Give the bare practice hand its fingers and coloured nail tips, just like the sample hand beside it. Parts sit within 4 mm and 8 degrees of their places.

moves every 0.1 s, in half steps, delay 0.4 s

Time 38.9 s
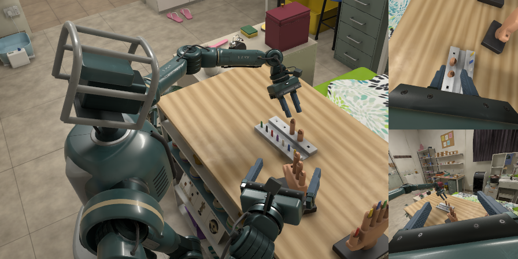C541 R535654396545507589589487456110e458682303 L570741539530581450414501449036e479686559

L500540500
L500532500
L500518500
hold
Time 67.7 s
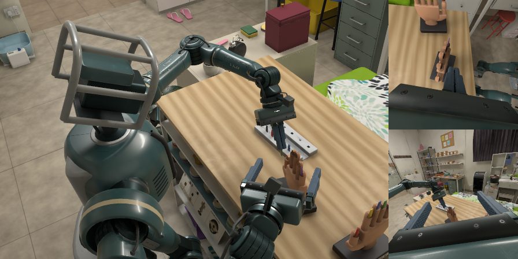C541 R535654396545507589589487456110e458681303 L548717471514582444403501476001e484675555

hold
L500500500
hold
hold
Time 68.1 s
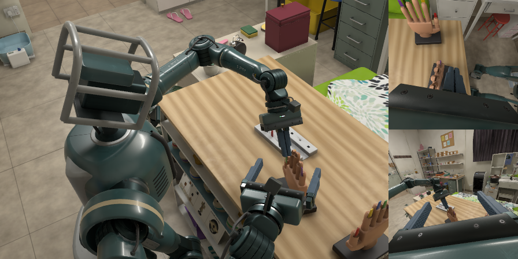C541 R535654395545507589589487456110e458682303 L549711458512582443402501480001e493671546

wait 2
L512506503
L526510504
L536514505
L538514506
L531510507
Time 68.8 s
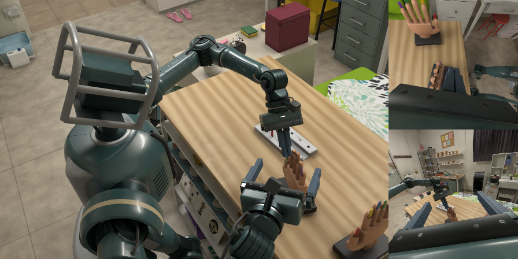C541 R535654396545507589589487456110e458682303 L549711458512581443402501480001e493671546

L523506504
L512508503
L504510500
L502510501
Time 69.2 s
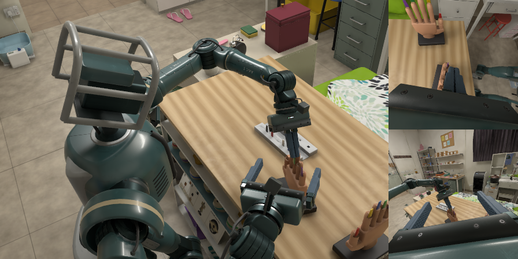C541 R536654396545507589589487456110e458682303 L556714460512581443402501480001e496673543

L500510500
L498510499
L497510501
hold
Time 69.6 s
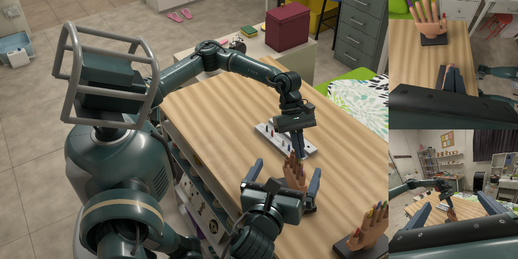C541 R535654396545507589589487456110e458682303 L558716460512581443402501481001e497674542

L500502500
hold
hold
L500506500
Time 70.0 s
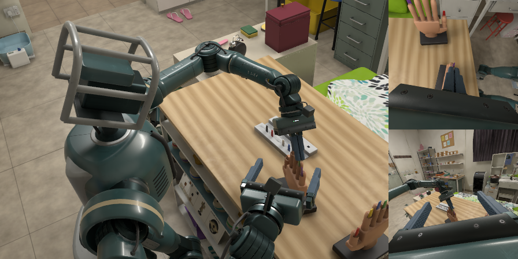C541 R535654396545507589589487456110e458682303 L558718460512582443402501480001e497675543

L500510500500500500513
hold
hold
hold
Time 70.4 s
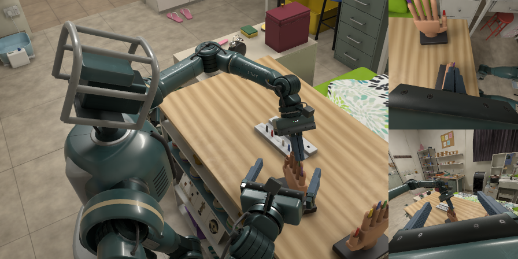C541 R535654396545507589589487456110e458682303 L558718460512581443402501480001e497675543

L499496502500500500514
L499478506
L500464516500498500500
L505484547500492500500
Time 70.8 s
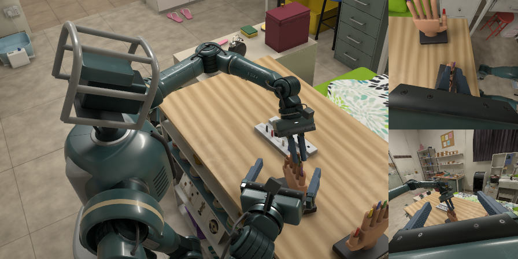C541 R535654396545507589589487456110e458682303 L558719460512581443402501480014e497676543

L509516580500488500500
L509536596500486500500e457514545
L509540596500486500500e457516542
L509542596500484500500e457516537
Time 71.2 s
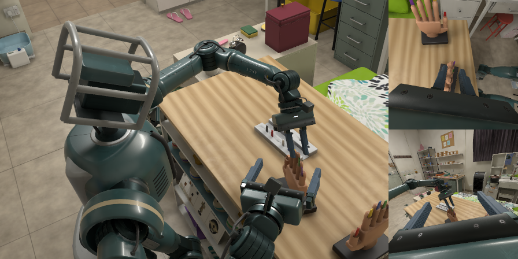C541 R535654395545507589589487456110e458682303 L559715465514581444402501478028e494674545

L510542594500484500500
L509544596500486500500
L510542594500486500500
L509548591500484500500
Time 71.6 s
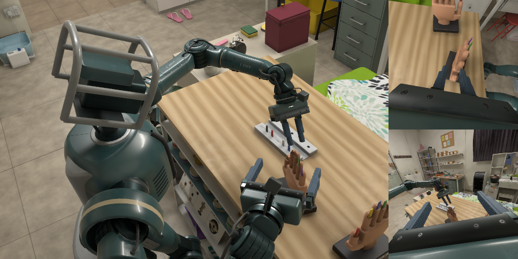C541 R535654396545507589589487456110e458681303 L560723486520581445406501467028e485678555

L508556584500484500500
L505572563500488500500
L504580540500490500500
L502570520
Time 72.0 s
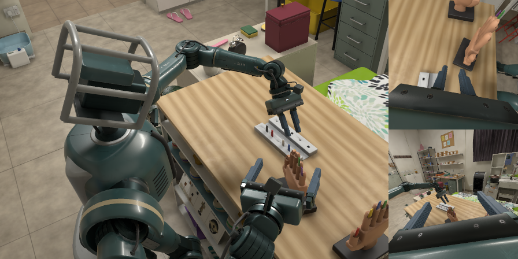C541 R535654396545507589589487456110e458681303 L562733506526581448410501457028e477682560

L500548507500496500500
L500524500
hold
hold
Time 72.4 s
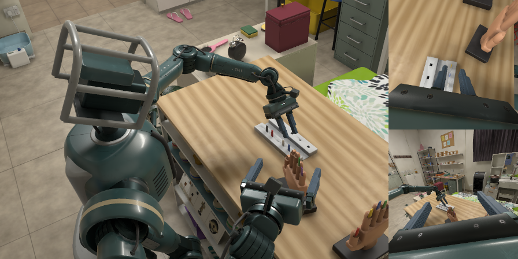C541 R535654396545507589589487456110e458681303 L563747516529581450413501451028e475686561

L500500500
hold
hold
hold
L500518500
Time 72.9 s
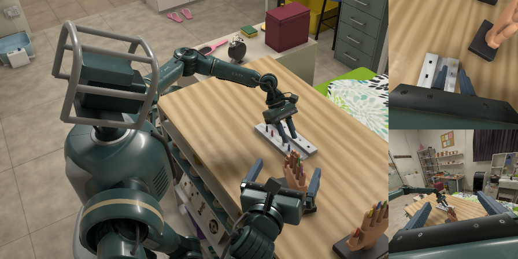C541 R535654396545507589589487456110e458681303 L563751516530581450414501450028e475689561

L501536498502500501486e509508493
L501540498e509508493
L502530501e505508496
L499518502
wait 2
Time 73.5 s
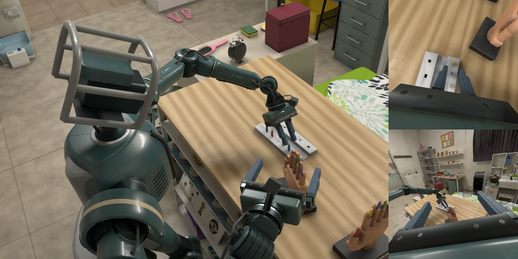C541 R535654396545507589589487456110e458681303 L563756516529582450413501450018e477690560

L500500500500500500486
hold
hold
hold
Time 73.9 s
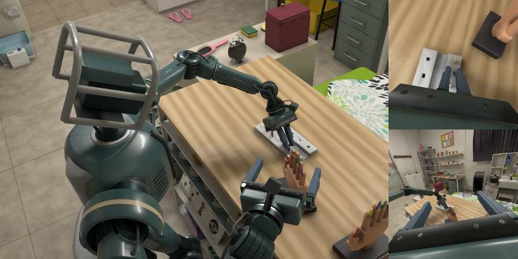C541 R535654396545507589589487456110e458682303 L563760516529582450413501450014e477691559

hold
hold
L500490500
L500480500
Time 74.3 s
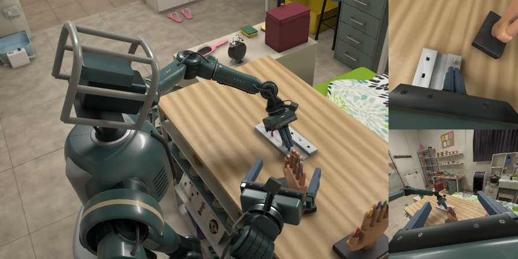C541 R535654396545507589589487456110e458682303 L563760516529582450413501450001e477691559

L499468497
L497458489
L491446469500506500500
L483436446500512500500
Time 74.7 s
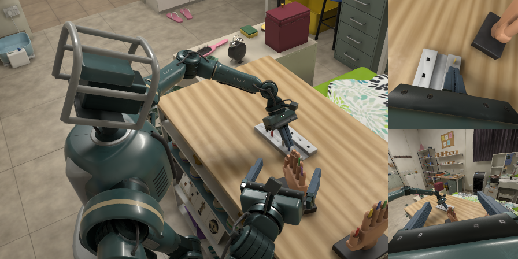C541 R535654396545507589589487456110e458682303 L563758516529582450414501450001e476691560

L478432431500514500500
L477434426500514500500
L476436423498514499500
L476436423498514499500e519470491
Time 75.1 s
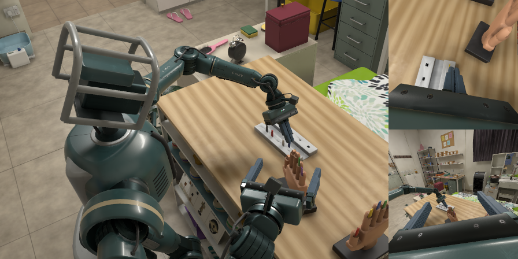C541 R535654396545507589589487456110e458682303 L561746510528582449412501453001e476686561

L476436423500514500500e523470485
L477434421500514500500e527472481
L478436424499514502500
L478436424499516502500
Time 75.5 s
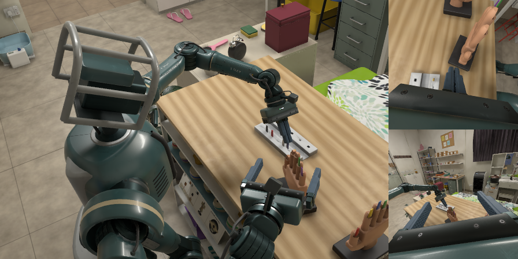C541 R535654396545507589589487456110e458682303 L556732493523581446407501463001e478681560

L476438427500514500500
L478442431500512500500
L484456449500510500500
L489474468
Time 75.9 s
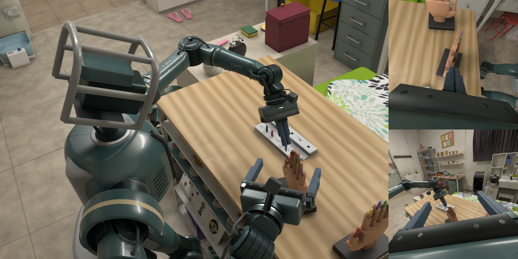C541 R535654396545507589589487456110e458682303 L552719478517581444404501471001e482676557

L495488485498504499500
L499496495
hold
hold
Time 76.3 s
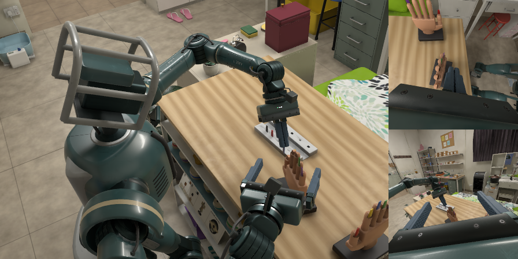C541 R535654395545507589589487456110e458682303 L547708465513582444402501479001e489671551

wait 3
L514504504
L527510505
L536514505
L538514506
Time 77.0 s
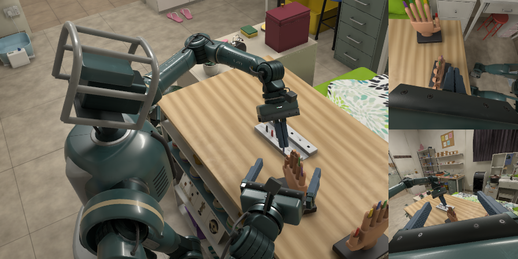C541 R535654396545507589589487456110e458682303 L547708464512581443402501481001e489671550

L531510507
L522506506500498500500
L512506503
L504510500
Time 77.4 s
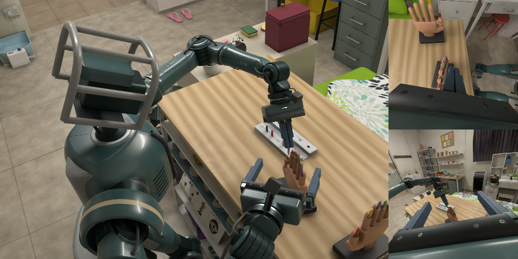C541 R535654396545507589589487456110e458682303 L553710465512581443402501481001e492673548

L500512500
L500510500
L500510500
L497510501
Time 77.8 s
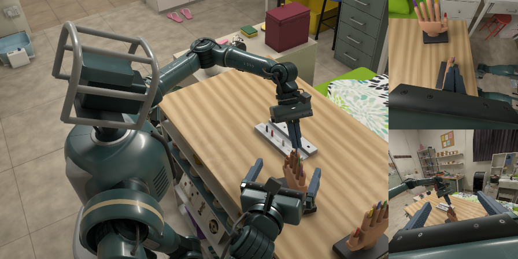C541 R535654396545507589589487456110e458682303 L557711466513581443402501480001e493673546

L497506501
L500502500
hold
hold
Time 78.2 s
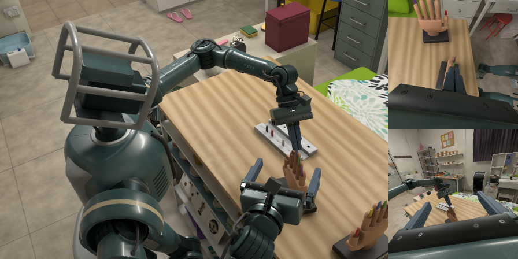C541 R535654396545507589589487456110e458682303 L557714466513581443402501480001e493674547

L500504500
L500508500500500500513
L500508500
hold
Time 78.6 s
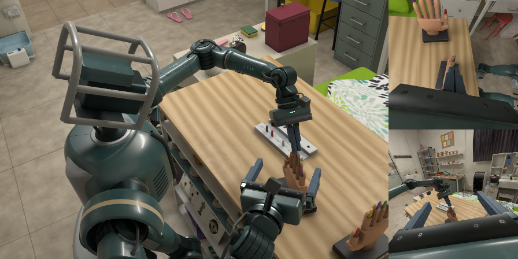C541 R535654396545507589589487456110e458682303 L557715466513581443402501480001e493675547

hold
L499498502500500500514
L501492510500498500500
L506490522500496500500
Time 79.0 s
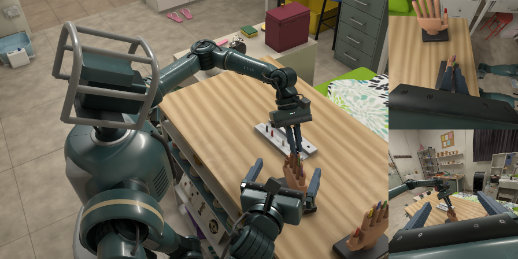C541 R535654396545507589589487456110e458682303 L557716466513581443402501480014e493675547

L513514545500490500500e483500518
L517542566500486500500
L519556578500484500500
L519560581500484500500
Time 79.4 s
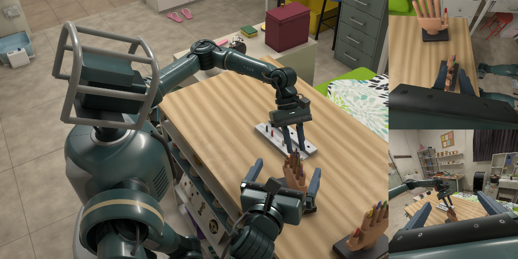C541 R535654396545507589589487456110e458682303 L557715468513581443402501479028e492675548

L519560578500484500500
L519560578500484500500
L518558580500484500500
L517558577500484500500
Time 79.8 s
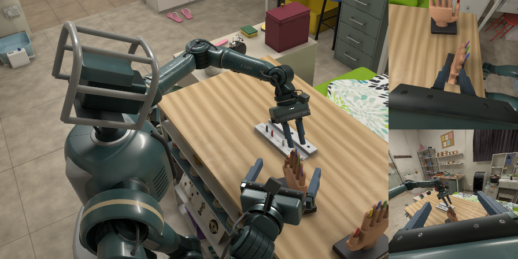C541 R535654396545507589589487456110e458682303 L561724482519581445405501469028e486679554

L516564567502484501500
L514568555502486501500
L508558533500490500500
L504544514500494500500e498508499
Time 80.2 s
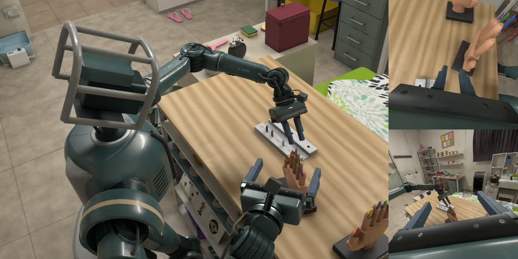C541 R535654396545507589589487456110e458682303 L565737499525581447409501458028e481685557

L501522503
L502506501
hold
hold
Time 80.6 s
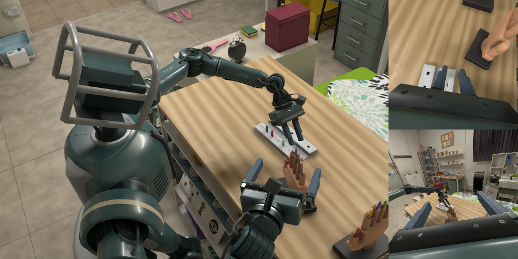C541 R536654396545507589589487456110e458682303 L567750509529581450413500450028e480689558

hold
hold
hold
L500518500
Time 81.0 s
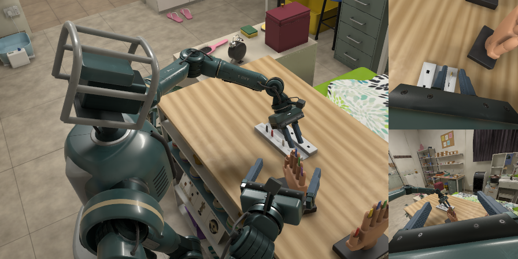C541 R535654396545507589589487456110e458682303 L567752509529582450413501450028e480689557

L499536497500500500486
L499540497
L500530500
L500518500
L500506500
hold
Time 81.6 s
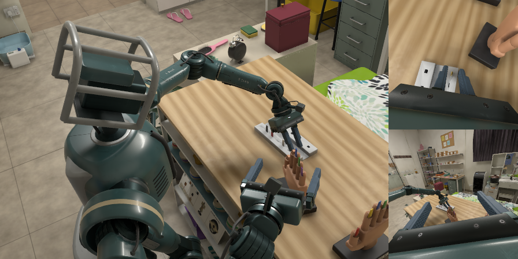C541 R536654396545507589589487456110e458682303 L567757509529582450413501450017e481691556

L500500500500500500486
hold
hold
hold
hold
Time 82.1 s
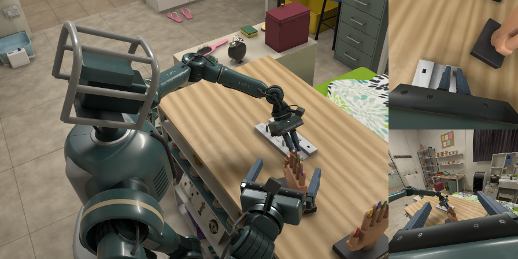C541 R535654396545507589589487456110e458682303 L567760509529582450413501450014e481692556

hold
L500490500
L500478500
L498466499
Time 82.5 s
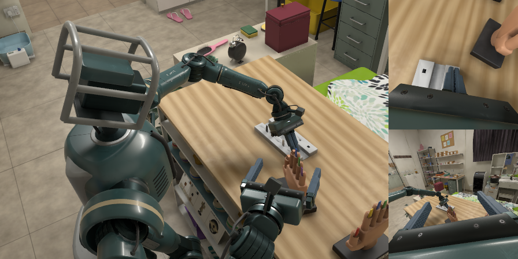C541 R535654396545507589589487456110e458682303 L567760509529581450413501450001e481692556

L497454494
L489436479500504500500
L480424463500510500500
L470424445500514500500
L464428432500516500500
